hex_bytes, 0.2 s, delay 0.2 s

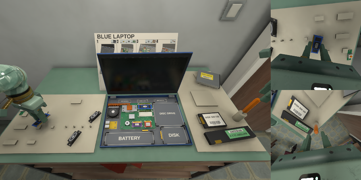R 469 327 278, 1 100 0, 54 0 84, 34. L -404 454 254, -1 99 -14, -96 3 29, 29. Base. Head -1 47. Camera 508, 0 73 68, 100 0 0

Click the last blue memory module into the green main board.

800800800800800800B057725597D57F17BE503FFF800800800800800
